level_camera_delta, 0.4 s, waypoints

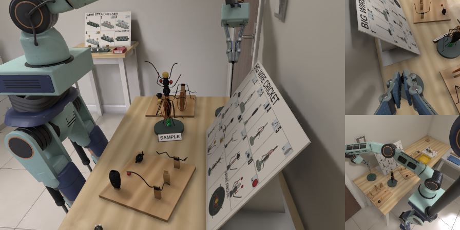R 205 250 850, -9 83 -55, -98 1 17, 8. Base. Camera 489, -2 49 87, 100 5 0

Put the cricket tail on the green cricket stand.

R500590500500500500492 B500500500
